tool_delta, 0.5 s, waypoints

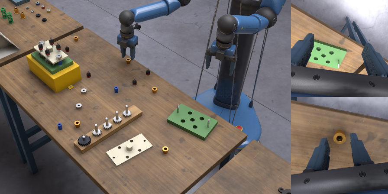R -90 1167 1565, 0 100 0, 90 0 -43, 42. L 321 1013 1266, 0 100 0, 90 0 -43, 94. Base. Camera 1215, 0 68 73, 100 0 0

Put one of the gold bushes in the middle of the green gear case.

R500501519 L500500500
